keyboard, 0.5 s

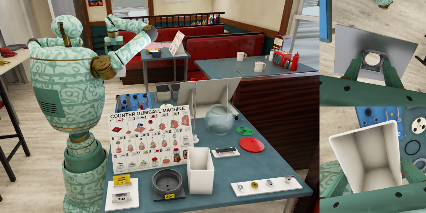R -304 350 1420, 1 100 0, 99 -1 12, 100. L -634 499 1641, 0 100 0, -99 0 -10, 43. Base. Camera 778, -2 46 89, 100 4 0

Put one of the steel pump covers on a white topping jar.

R> x10 L> x10 B 34 7 0.1
